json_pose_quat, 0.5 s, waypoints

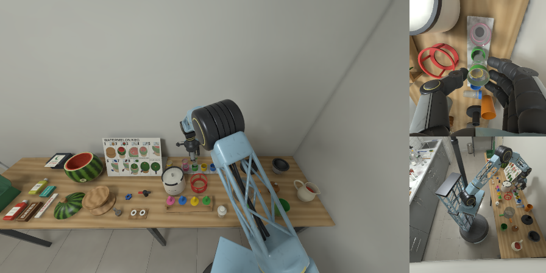R 598 550 162, 3 -7 -100, 92 40 0, 40, tips 0 -31 176, 30 28 177, 0 32 178, -30 28 177. Base. Head 22 41. Camera 18 235 933, 70 28 -66, 37 -93 0
{"arm": {"position": [0.598, 0.550, 0.162], "rotation": [0.033, 0.548, 0.835, -0.023], "gripper": 0.040, "thumb": [0.000, -0.031, 0.176], "index": [0.030, 0.028, 0.177], "middle": [0.000, 0.032, 0.178], "ring": [-0.030, 0.028, 0.177]}, "base": [0.000, 0.000, 0.000], "head": [0.382, 0.721]}

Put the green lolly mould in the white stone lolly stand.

{"arm": {"position": [0.596, 0.552, 0.134], "rotation": [0.027, 0.550, 0.834, -0.030], "gripper": 0.025, "thumb": [0.000, -0.027, 0.175], "middle": [0.000, 0.027, 0.177]}}
